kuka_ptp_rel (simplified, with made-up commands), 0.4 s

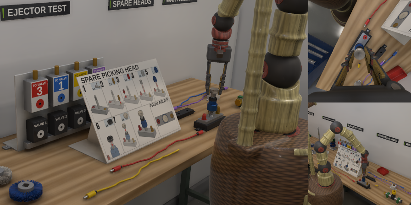R joints 19 -5 37 112 1 35 21, 429 -129 157, 1 1 -100, 65 76 1, 34. Torso joints 275. Base. Camera -799 1128 692, 75 -58 -33, -60 -80 6

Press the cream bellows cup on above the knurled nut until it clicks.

PTP_REL {A1 -0.03, A2 0.06, A3 -0.03, A4 -0.07, A5 -0.01, A6 0.05, A7 0.04}
GRIP(60.4)
